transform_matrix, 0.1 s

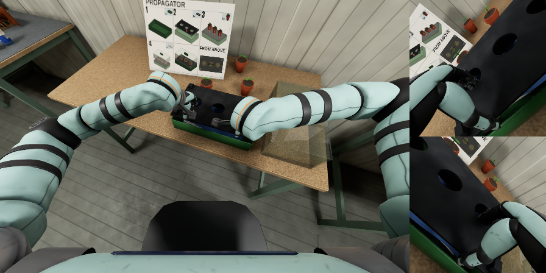R 433 -122 89, 0 0 -100, 94 -35 0, 62, tips 12 4 105, 17 78 107, 3 77 105. L 498 56 89, 0 0 -100, -94 35 0, 61, tips 13 -2 105, 18 -75 106, 3 -76 106. Base. Head 0 50. Camera 166 0 495, 49 0 -87, 0 -100 0
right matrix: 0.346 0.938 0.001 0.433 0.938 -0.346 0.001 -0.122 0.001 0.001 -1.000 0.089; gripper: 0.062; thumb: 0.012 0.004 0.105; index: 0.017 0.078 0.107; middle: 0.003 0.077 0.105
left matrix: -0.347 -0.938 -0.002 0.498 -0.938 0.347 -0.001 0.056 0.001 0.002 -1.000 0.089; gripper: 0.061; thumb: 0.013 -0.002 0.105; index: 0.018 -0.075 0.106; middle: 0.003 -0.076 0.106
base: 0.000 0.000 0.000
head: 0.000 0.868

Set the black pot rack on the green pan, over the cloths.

right matrix: 0.350 0.937 0.002 0.431 0.937 -0.350 0.001 -0.121 0.001 0.002 -1.000 0.090; gripper: 0.047; thumb: 0.014 0.019 0.104; index: 0.018 0.072 0.107; middle: 0.003 0.068 0.104
left matrix: -0.348 -0.938 0.000 0.497 -0.938 0.348 -0.001 0.057 0.001 0.000 -1.000 0.090; gripper: 0.047; thumb: 0.013 -0.017 0.105; index: 0.017 -0.064 0.106; middle: 0.003 -0.071 0.105
